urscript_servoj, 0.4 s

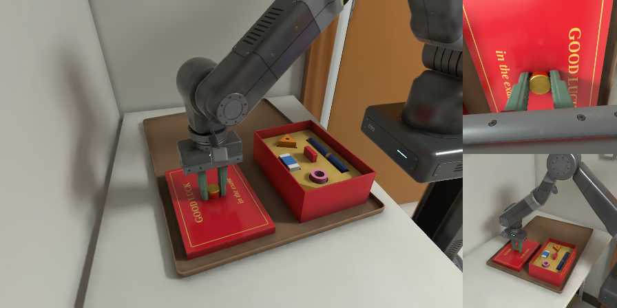R joints -17 57 72 0 51 -83, 636 106 38, 0 0 -100, 99 16 0, 27. Torso joints 434. Base. Camera 670 538 433, -14 -81 -58, -98 18 -2
servoj([-0.2908, 0.9964, 1.2580, 0.0070, 0.8875, -1.4482])
rq_move(193)
set_torso([0.434])
set_base([0.000, 0.000, 0.0000])

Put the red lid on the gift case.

servoj([-0.2954, 0.8391, 1.3192, 0.0062, 0.9823, -1.4422])
rq_move(214)
